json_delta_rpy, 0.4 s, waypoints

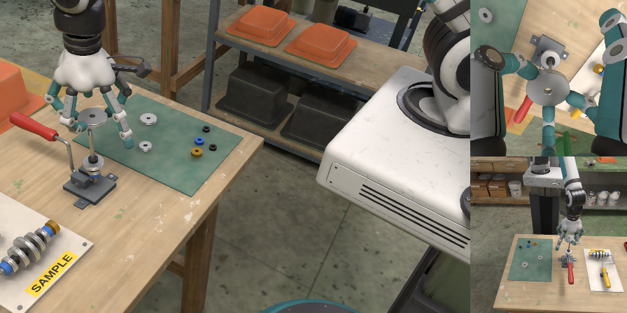R 586 268 182, 0 -1 -100, 33 95 -1, 47, tips 0 -33 134, 90 -29 145, 18 25 133, -18 25 133, -89 -29 145. Base. Camera 27 708 709, 37 -66 -65, -81 -57 12

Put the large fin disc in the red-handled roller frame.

{"arm": {"position": {"x": 2.4, "y": 5.4, "z": -0.2}, "rotation": {"roll": 0.3, "pitch": 0.0, "yaw": 1.1}, "grip": 0.20, "thumb": {"thumb_x": 0.0, "thumb_y": 9.0, "thumb_z": -5.0}, "index": {"index_x": -0.3, "index_y": 0.2, "index_z": 0.2}, "middle": {"middle_x": -3.0, "middle_y": -7.0, "middle_z": -2.0}, "ring": {"ring_x": 3.0, "ring_y": -6.0, "ring_z": -2.0}, "little": {"little_x": 0.1, "little_y": 0.1, "little_z": 0.1}}, "base": {"forward": 0.1, "left": 0.1, "turn_left": 0.0}}
